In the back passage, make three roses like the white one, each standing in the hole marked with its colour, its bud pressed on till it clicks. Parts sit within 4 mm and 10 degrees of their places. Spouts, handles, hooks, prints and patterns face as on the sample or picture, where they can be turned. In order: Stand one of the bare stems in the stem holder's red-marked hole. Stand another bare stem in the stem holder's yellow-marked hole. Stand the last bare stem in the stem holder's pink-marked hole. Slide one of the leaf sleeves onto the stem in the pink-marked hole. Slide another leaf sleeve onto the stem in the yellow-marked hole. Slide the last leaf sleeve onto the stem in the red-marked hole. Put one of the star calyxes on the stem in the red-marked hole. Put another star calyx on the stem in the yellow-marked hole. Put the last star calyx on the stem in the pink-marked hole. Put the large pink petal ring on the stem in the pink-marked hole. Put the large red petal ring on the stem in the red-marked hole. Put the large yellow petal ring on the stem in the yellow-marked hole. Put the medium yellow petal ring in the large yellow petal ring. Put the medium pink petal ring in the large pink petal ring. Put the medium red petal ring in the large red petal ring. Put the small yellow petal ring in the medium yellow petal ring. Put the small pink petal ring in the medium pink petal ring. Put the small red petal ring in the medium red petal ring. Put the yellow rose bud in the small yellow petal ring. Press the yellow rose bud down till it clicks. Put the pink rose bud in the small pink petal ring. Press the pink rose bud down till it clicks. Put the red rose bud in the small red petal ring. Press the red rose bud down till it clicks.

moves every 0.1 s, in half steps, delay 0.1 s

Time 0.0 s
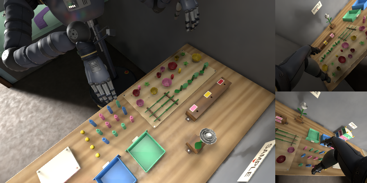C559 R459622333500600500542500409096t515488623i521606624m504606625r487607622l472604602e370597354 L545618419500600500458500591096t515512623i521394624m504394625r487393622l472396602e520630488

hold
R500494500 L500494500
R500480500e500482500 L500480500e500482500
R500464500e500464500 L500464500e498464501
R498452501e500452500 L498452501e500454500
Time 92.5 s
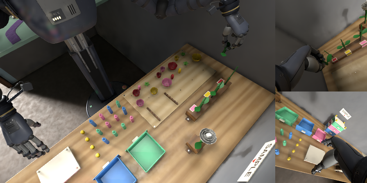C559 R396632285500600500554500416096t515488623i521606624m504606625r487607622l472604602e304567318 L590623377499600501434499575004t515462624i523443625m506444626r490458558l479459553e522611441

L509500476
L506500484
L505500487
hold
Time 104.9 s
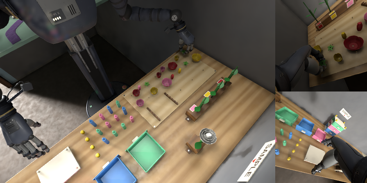C559 R396632285500600500554500416096t515488623i521606624m504606625r487607622l472604602e304567318 L559671427500600500426500568013t515472625i524444626m506444625r490460561l479461555e470628475

L539420451500514500500l500500498
L550430436500516500500
L556440426501518502500r500499498l500499498
L559446423500520500500
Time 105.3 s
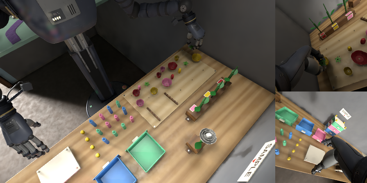C559 R396632285500600500554500416096t515488623i521606624m504606625r487607622l472604602e304567318 L567657417500600500433500574013t515472625i524444626m506444625r490460559l479460553e482626472

L559444423500520500500
L557444423498520501500r499499498l500499499
L557444423497520499500
L557446423499518498500
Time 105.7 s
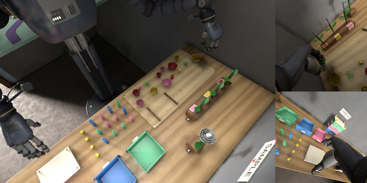C559 R396632285500600500554500416096t515488623i521606624m504606625r487607622l472604602e304567318 L580645400499600500445500584013t515472625i524444626m506444625r490459557l478459552e504620464

L559446423500518500500t500487497r500498499
L558448425500518500500e570454427
L554452430499516498500e559456423
L546464437499510498500
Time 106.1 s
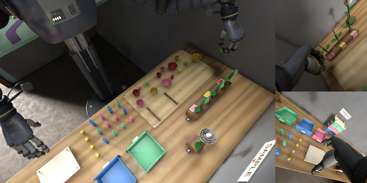C559 R396632285500600500554500416096t515488623i521606624m504606625r487607622l472604602e304567318 L594633382499600501458499591013t514472625i524444625m506444625r490457556l478458551e524607446

L540478447497504499500
L530490460497502499500
L521496473
L513498481
